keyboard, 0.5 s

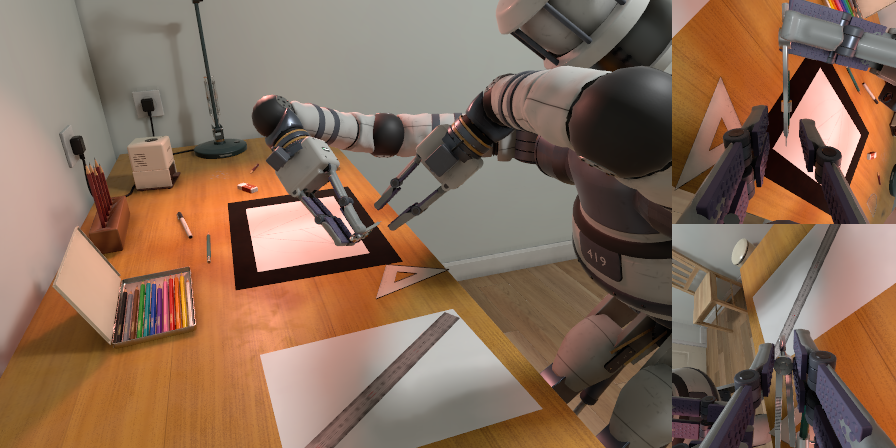R 0 319 646, 49 60 -64, -73 68 8, 16. L 72 317 705, -67 73 15, -61 -65 44, 28. Camera 1201, -2 43 90, 100 6 0

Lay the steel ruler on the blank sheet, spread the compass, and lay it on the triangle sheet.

R> x8 L> a20 f22 w4 i1 j1
